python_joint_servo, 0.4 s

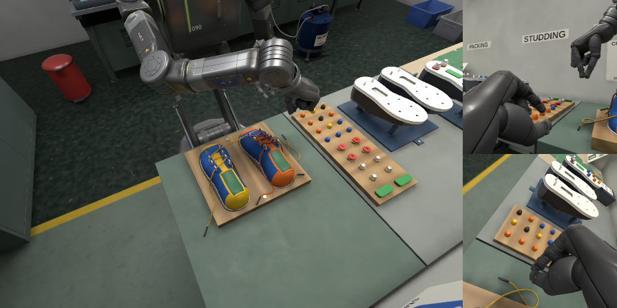R joints 83 4 -60 60 89 -81 -35, 543 79 144, -8 0 -100, 6 100 0, 0, tips 14 38 125, 18 49 125, 6 43 71, -10 41 64, -21 39 58. L joints -8 23 -51 129 -89 -68 117, 368 111 65, 91 -17 -38, -40 -59 -70, 4, tips 15 -33 124, 16 -60 125, 6 -44 75, -10 -40 66, -21 -39 59. Torso joints 238. Base. Camera 928 -292 604, -56 24 -80, 44 90 -4
right.servo_j([1.446, 0.078, -1.041, 1.044, 1.557, -1.407, -0.614])
right.gripper.move(0.000)
right.move_thumb(0.014, 0.038, 0.125)
right.move_index(0.018, 0.049, 0.125)
right.move_middle(0.006, 0.043, 0.071)
right.move_ring(-0.010, 0.041, 0.064)
right.move_little(-0.021, 0.039, 0.058)
left.servo_j([-0.146, 0.408, -0.892, 2.249, -1.555, -1.180, 2.046])
left.gripper.move(0.004)
left.move_thumb(0.015, -0.033, 0.124)
left.move_index(0.016, -0.060, 0.125)
left.move_middle(0.006, -0.044, 0.075)
left.move_ring(-0.010, -0.040, 0.066)
left.move_little(-0.021, -0.039, 0.059)
torso.move(0.238)
base.move(0.000, 0.000, 0.000)

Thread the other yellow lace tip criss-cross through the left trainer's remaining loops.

right.servo_j([1.426, 0.081, -1.046, 1.048, 1.547, -1.394, -0.621])
right.move_thumb(0.015, 0.042, 0.124)
right.move_index(0.017, 0.051, 0.125)
right.move_ring(-0.010, 0.041, 0.063)
left.servo_j([-0.152, 0.385, -0.893, 2.220, -1.566, -1.197, 2.041])
left.move_index(0.016, -0.060, 0.126)
